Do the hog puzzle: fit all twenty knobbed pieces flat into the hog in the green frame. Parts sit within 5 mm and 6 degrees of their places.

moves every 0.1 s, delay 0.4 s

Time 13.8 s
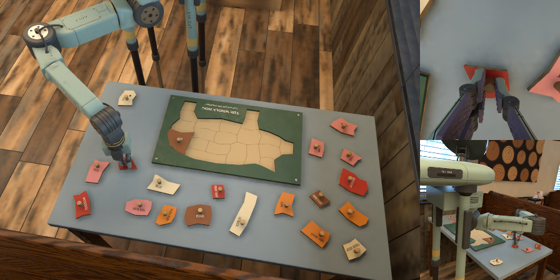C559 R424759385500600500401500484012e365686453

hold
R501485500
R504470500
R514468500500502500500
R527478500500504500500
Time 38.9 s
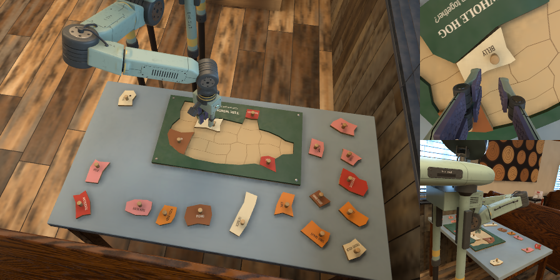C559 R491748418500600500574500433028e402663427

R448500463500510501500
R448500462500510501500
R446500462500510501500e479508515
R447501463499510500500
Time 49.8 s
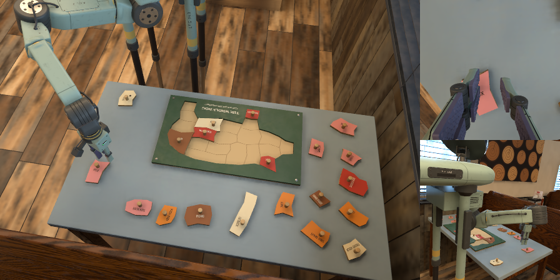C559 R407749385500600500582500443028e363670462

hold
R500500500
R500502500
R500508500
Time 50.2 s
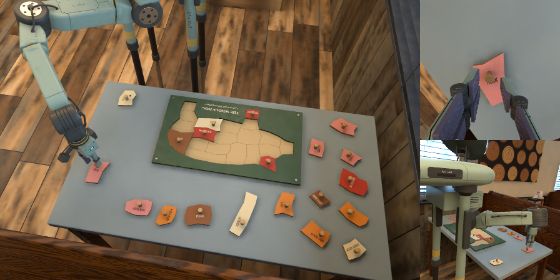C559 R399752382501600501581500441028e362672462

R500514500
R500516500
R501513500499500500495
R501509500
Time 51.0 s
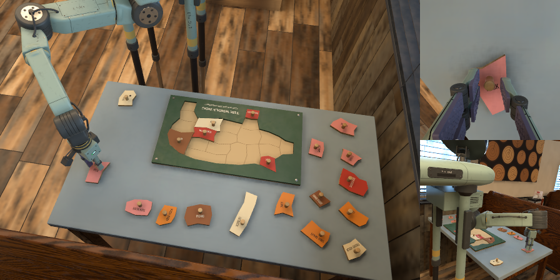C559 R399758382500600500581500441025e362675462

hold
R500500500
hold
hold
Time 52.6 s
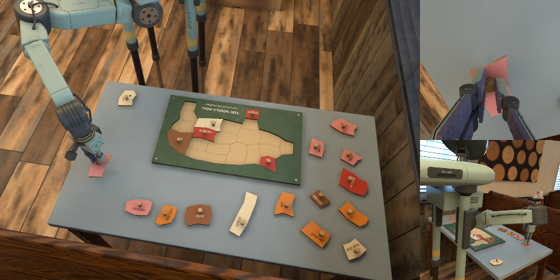C559 R408746382500600500591500460012e364669460

R556500504500461499500
R556500503500461500500
R556500503500461500500
R556500504500462500500
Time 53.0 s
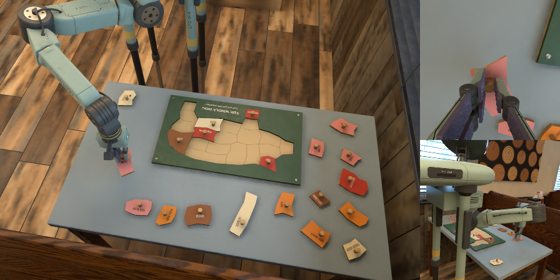C559 R430746384500600500599500512012e370670450

R555500504500462499500
R556500504500461499500e534511471
R556500504500461499500
R555500503500462500500
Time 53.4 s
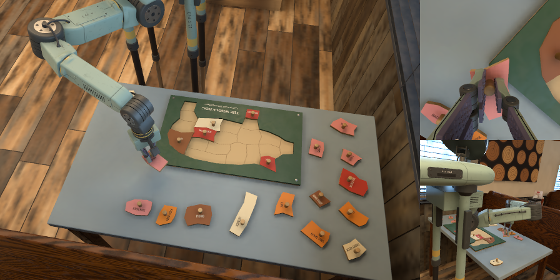C559 R454746385500600500577500564011e381672438

R556500504500461500500
R556500504500461500500
R556500504499461499500
R556500503499462499500
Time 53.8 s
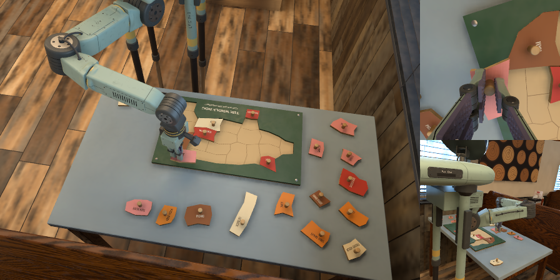C559 R477746387500600500530500595011e397676426

R556500503500462499500
R556500504500461499500
R554500504499462499500
R551499503499464499500
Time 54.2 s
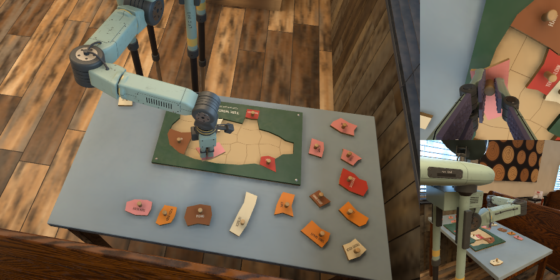C559 R501746388500600500474500596011e416678417

R547500503500467500500
R538501502500473500500
R528502502499481499500
R516505501499489499500
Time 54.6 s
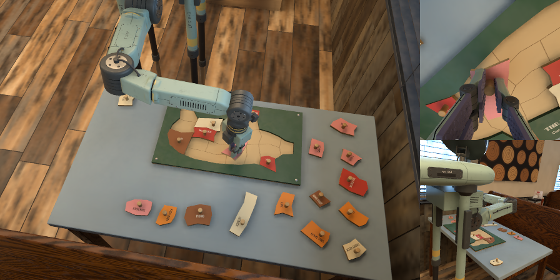C559 R522746389500600500431500572011e432680414

R507511500499495499500
R502518499
R501521500
R500514500
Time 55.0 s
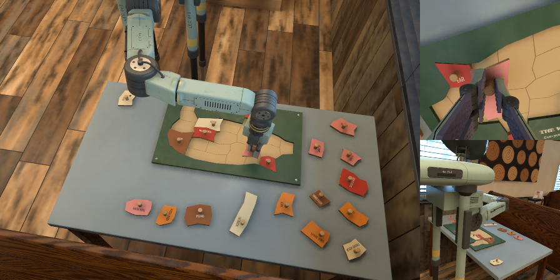C559 R537746390500600500410500544011e449682414

R500504500500500500500
hold
hold
R500501500500495500500
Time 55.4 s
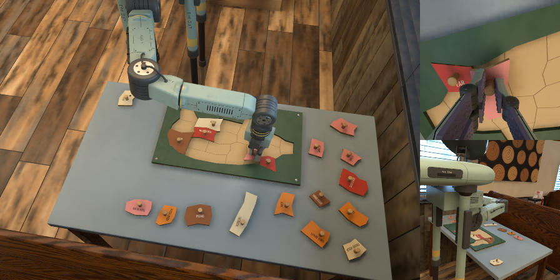C559 R538754390500600500409500541011e451686414

R501502500500490500500
R501502500500492500500
hold
hold
hold
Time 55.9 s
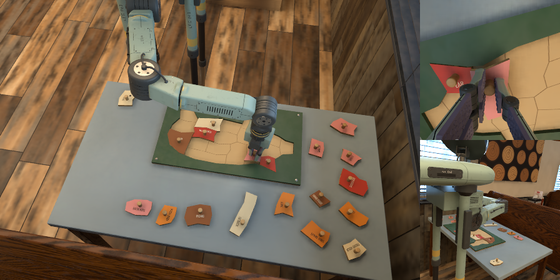C559 R538754390500600500407500537011e451686414

R500502500
R500504500
R500506500
R500506499
R500505499
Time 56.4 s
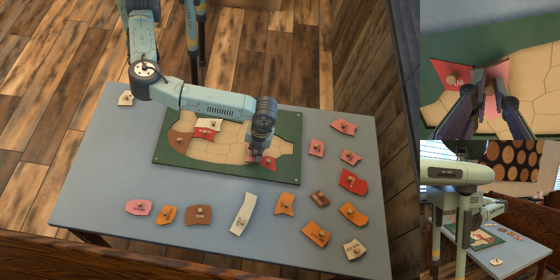C559 R538755390500600500405500532011e451687414

hold
hold
R500501500500501501510
R500501500500501501509
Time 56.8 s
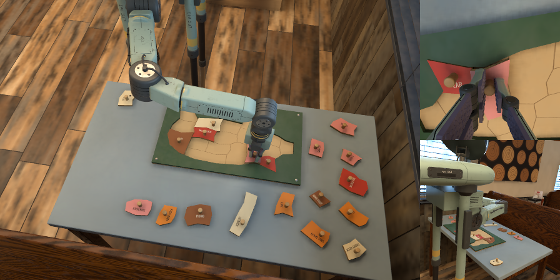C559 R538757390500600500405500532011e451688414

R500500500500500500500
hold
hold
hold
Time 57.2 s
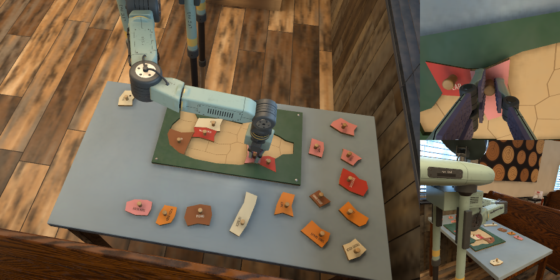C559 R538757390500600500406500533016e451688414

R500487499500500500507
R497475498
R488475494
R478487490
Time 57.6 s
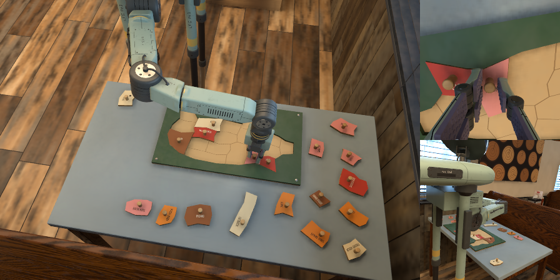C559 R538757390500600500406500533021e451688414

R465495484
R455497480501501500500
R447498476
R444500475
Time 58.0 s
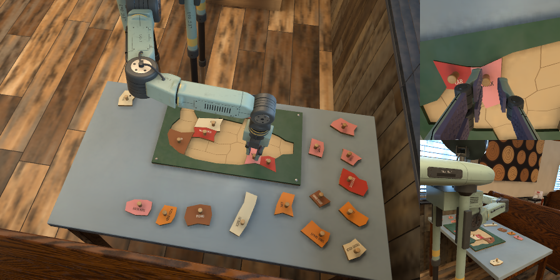C559 R533749388500600499406500533024e447683414

R442501473
R441500473
R442500474500501501500
R443500474
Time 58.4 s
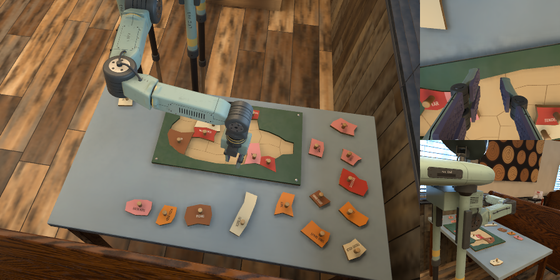C559 R512748378500600500406500534028e429683414

R444500474
R443500474500501500500
R442500473
R442500474
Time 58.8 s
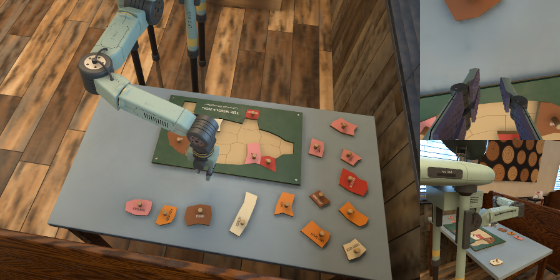C559 R487748367500600500406500534028e413683418

R446501475
R449503477
R456505480
R465506484500501501500
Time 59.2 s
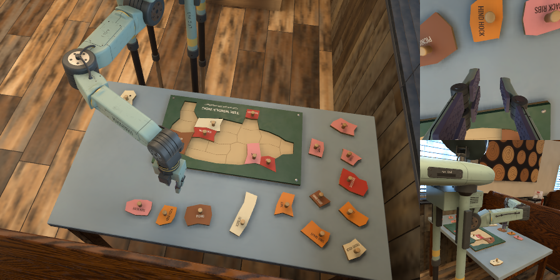C559 R463748356501600500406500535028e401683422

R477507489
R485506493
R493504497499500500500
hold
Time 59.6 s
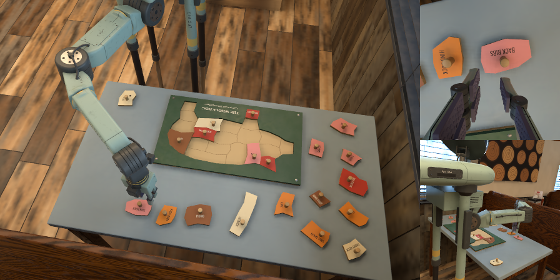C559 R444750348500600501407500536028e397685424

hold
hold
hold
hold
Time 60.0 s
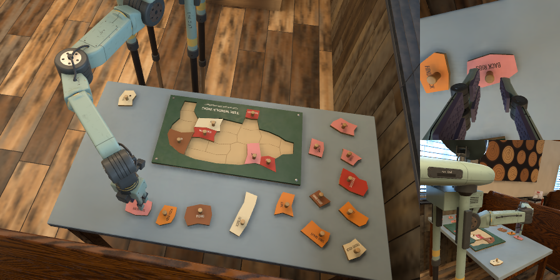C559 R440752346500600500407500536028e396686425

R500507500
R500515500
R500517500
R500514500500500500495
R500508500
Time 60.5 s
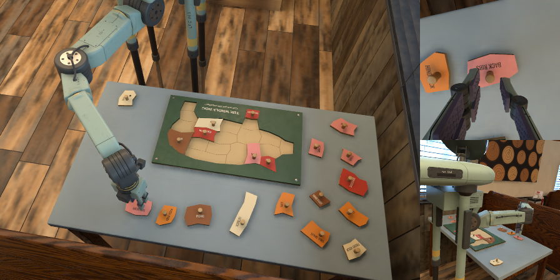C559 R440753346500600500407500536028e396686425

R500505500
hold
hold
R500500500500500500485
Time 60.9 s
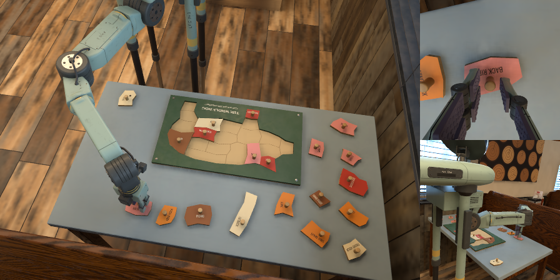C559 R440758346500600500407500536023e396689425

hold
hold
hold
hold
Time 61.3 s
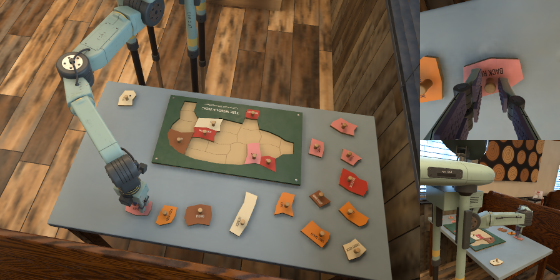C559 R440759346500600500407500536019e396690425

R500499500500500500495
hold
hold
hold
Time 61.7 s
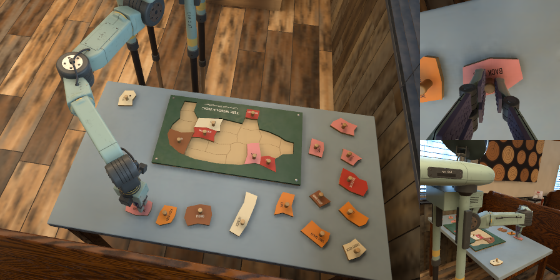C559 R440759346500600500407500536012e396690425

R500485500
R502470502500502500500
R506469506500508500500
R512478511500515500500
R520487517500524500500
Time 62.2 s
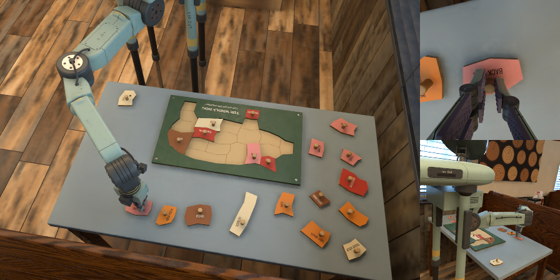C559 R440758346500600500407500536012e396688425

R525492522500531500500
R529497526501536500500e499496501
R531499528501538500500e500499500
R533500529501540499500e501497500
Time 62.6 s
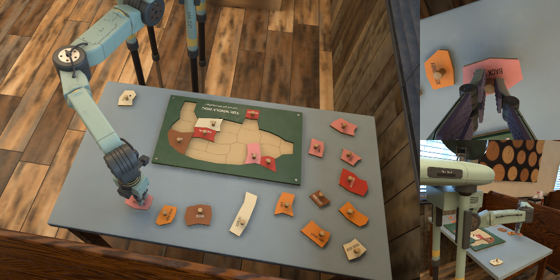C559 R444747349500600499413500550012e395682426

R532500528500539499500e503494499
R532500528500540500500
R532500529501540500500
R531500528501539499500
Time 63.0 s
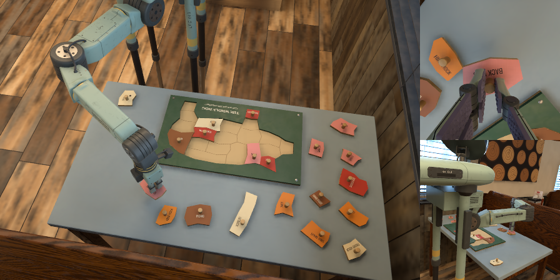C559 R455746359500600500444500583012e395681426

R532500528500540499500
R531500528500540500500
R531500528500539500500
R532499528501539500500
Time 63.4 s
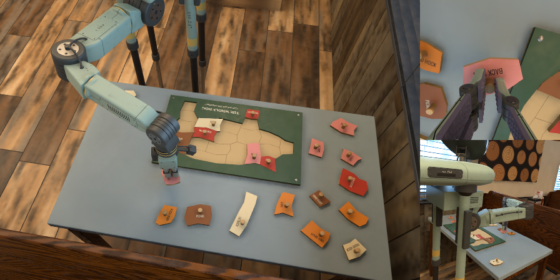C559 R470746372500600500506500600012e398678425

R533500529501540500500
R531500528500540500500
R531500528500540499500
R532500529500540499500
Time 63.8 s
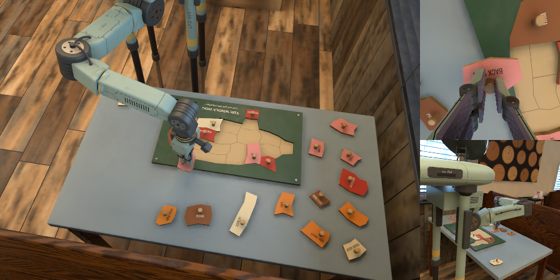C559 R484746384500600499560501580012e404674423

R532500528500540500500
R530499527500537500500
R527499524500534500500
R522500520500528500500
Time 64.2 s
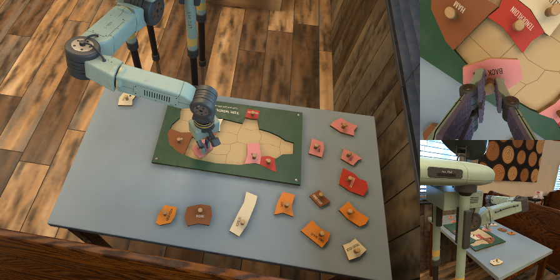C559 R495746395500600500591500541012e410671421

R516502514500520499500
R510506508500512499500
R504511504500506500500
R501518501501502500500
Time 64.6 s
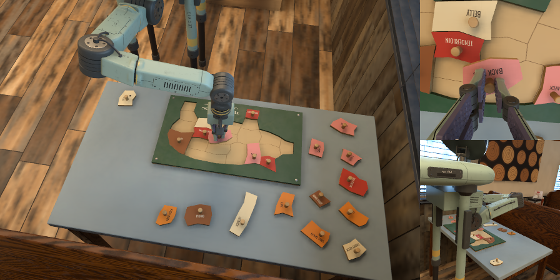C559 R509746407499600499599500483012e423666419

R500521500
R500514500
hold
hold
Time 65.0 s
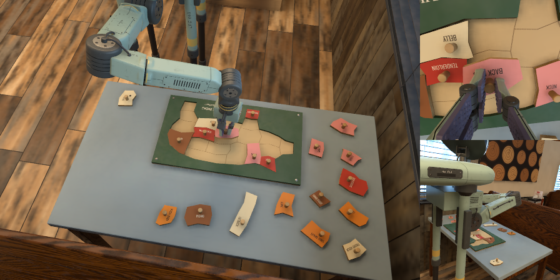C559 R513749410500600500595500468012e425668418

hold
hold
R500502500
R500505500
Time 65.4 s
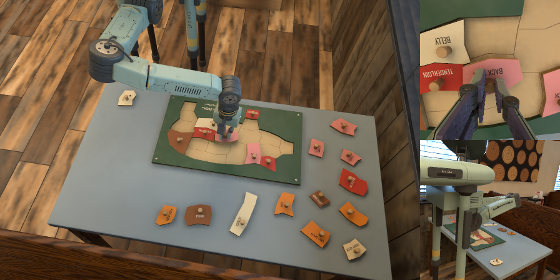C559 R513754410500600500595500468012e426670417

R500506500
R500506500
R499505500
R498505501
hold
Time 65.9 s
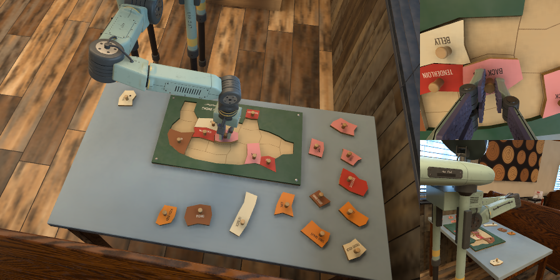C559 R513755410500600500595500468012e426670417

hold
R500500500500500500510
R500500500500500500509
hold
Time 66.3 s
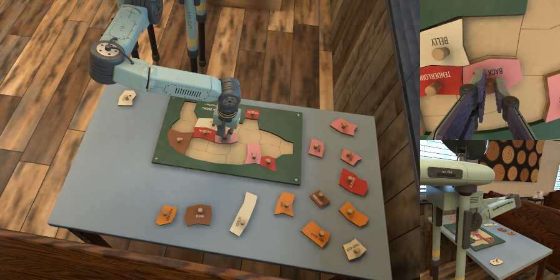C559 R512758410500600500595500468012e426671417

hold
hold
hold
hold
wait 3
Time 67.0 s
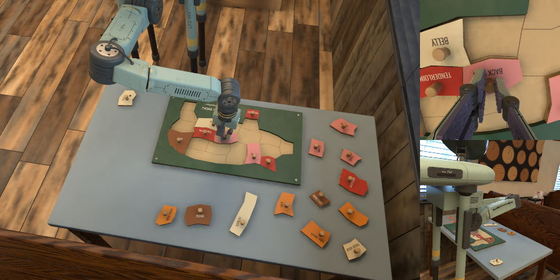C559 R512758410500600500595500468015e426671417

R500486499500500500507
R498474497
R493476490e490492504
R487487481500502500500
R479495470500503500500
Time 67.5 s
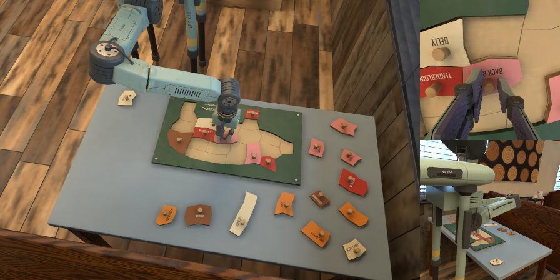C559 R512758410500600500595500468021e426671417

R473497462500503500500
R469499456500504500500
R467500452500504500500
R466500451500504500500
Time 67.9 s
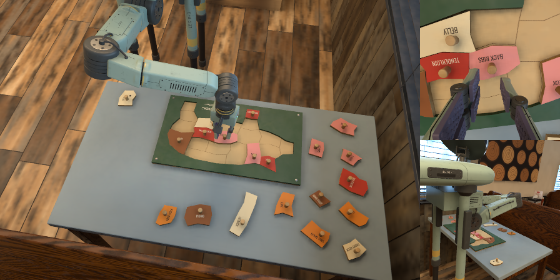C559 R509749405500600500594500466028e420668419

R466500452499504500500
R465500450499505501500
R466500451499505501500
R465500451499504500500
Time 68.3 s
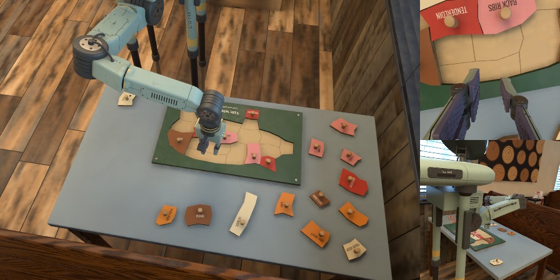C559 R497748388500600500592500462028e414669420

R466501452499504500500
R467501452500504500500
R471502456500504500500
R475505463499503500500
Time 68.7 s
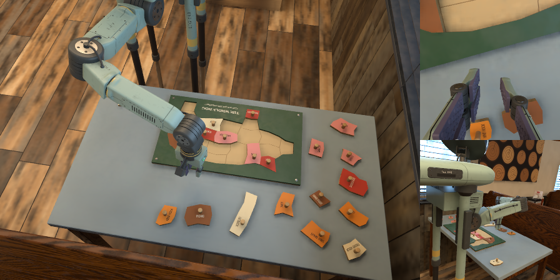C559 R482748368500600500590500456028e411672420

R480507471499503501500
R487507480
R493506488
R497504494
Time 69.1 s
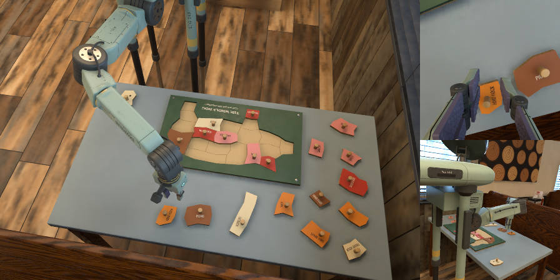C559 R467749346501600501587500450028e414679418

hold
R501500500499500500500
hold
hold
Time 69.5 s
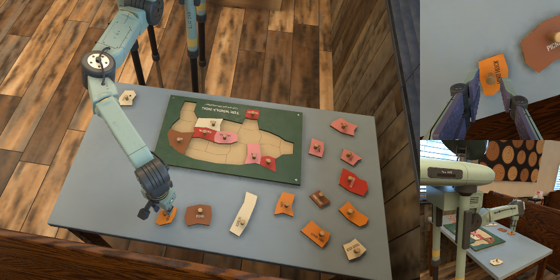C559 R461752339500600501586500449028e418681417

R500508499
R500515499
R500517500
R500513500500500500495
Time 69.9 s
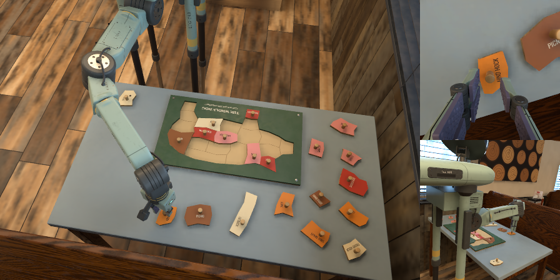C559 R462752338500600500586500449028e417681417

R500508500
R500505500
hold
hold
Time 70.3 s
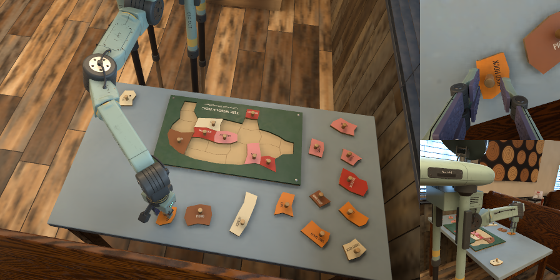C559 R462756338500600500586500449028e418684416

R500500500500500500485
hold
hold
hold
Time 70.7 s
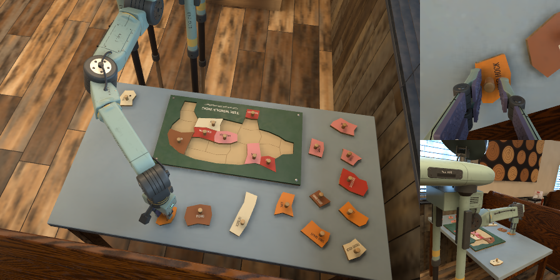C559 R462759338500600500586500449023e418685416

hold
R500500500500500500495
hold
hold
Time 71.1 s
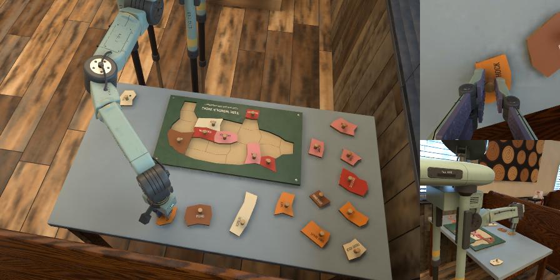C559 R462759338500600500586500449012e418685416

R500484501
R500470503500499500500
R502468512500494500500
R504478523500488500500
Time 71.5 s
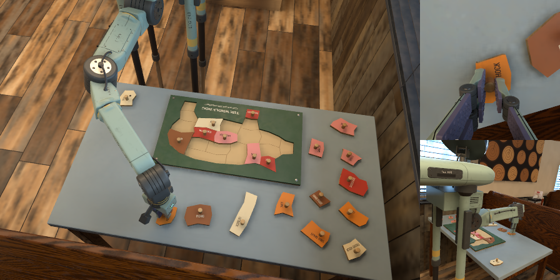C559 R462759338500600500586500449012e418685416

R506487536500481500500
R507492547501475500500
R509496555501471500500
R509499558501470500500
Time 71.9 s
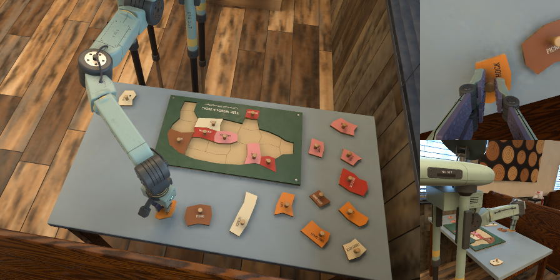C559 R463748343500600499590500456012e413678419

R509501561502468500500
R509500560502468500500
R510500561501468500500
R511500561501468500500
